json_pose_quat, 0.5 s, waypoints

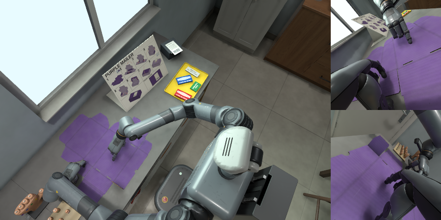R 534 89 15, 12 3 -99, -1 100 3, 69, tips 17 -13 122, 29 102 124, 6 44 75, -13 40 67. L 631 298 12, 3 -12 -99, -32 94 -12, 33, tips 17 -13 110, 27 -80 111, 6 -44 75, -13 -40 67. Camera 189 248 1232, 19 -40 -90, -83 -55 6
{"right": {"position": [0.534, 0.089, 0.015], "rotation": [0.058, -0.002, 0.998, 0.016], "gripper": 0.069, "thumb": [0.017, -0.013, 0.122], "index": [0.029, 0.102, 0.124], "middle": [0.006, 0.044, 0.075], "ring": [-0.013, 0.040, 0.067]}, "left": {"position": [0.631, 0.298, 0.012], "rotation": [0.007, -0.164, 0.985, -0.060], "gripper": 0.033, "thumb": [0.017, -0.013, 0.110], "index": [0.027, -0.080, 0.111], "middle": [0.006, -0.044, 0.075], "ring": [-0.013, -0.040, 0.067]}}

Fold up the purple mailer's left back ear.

{"right": {"position": [0.534, 0.086, -0.003], "rotation": [0.054, 0.002, 0.998, 0.009], "gripper": 0.054, "thumb": [0.022, 0.003, 0.126], "index": [0.028, 0.088, 0.127]}, "left": {"position": [0.633, 0.296, 0.002], "rotation": [0.005, -0.163, 0.985, -0.060], "gripper": 0.032, "index": [0.027, -0.079, 0.112]}}
